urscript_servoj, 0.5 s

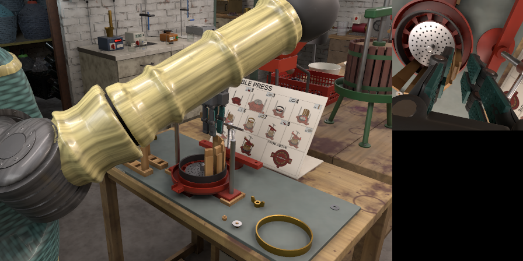R joints 122 33 51 102 -65 -66 -23, 749 -133 192, -1 1 -100, 98 -22 -1, 23. Torso joints 632. Base. Camera -211 -692 652, 77 50 -39, 55 -84 0
servoj([2.1282, 0.5756, 0.8894, 1.7789, -1.1402, -1.1590, -0.4005])
rq_move(202)
set_torso([0.632])
set_base([0.000, 0.000, 0.0000])

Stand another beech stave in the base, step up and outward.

servoj([2.1480, 0.4893, 0.8784, 1.7358, -1.0784, -1.1346, -0.0644])
set_torso([0.631])
set_base([0.000, 0.000, -0.0003])
